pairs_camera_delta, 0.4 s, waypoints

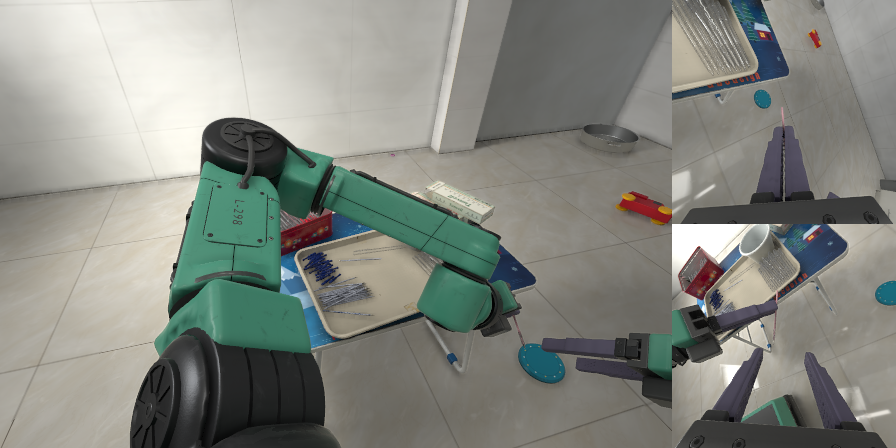R 325 183 477, -33 25 91, 85 49 18, 54. L 290 145 573, 66 24 71, 71 -50 -50, 2. Camera 1048, 0 -79 -61

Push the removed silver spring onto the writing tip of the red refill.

R: position x=-6 y=+41 z=-41 rotation rx=-0.1 ry=+0.1 rz=+0.1 grip=+6 | L: position x=-56 y=-27 z=+61 rotation rx=+1.2 ry=-13.9 rz=+6.2 grip=-1
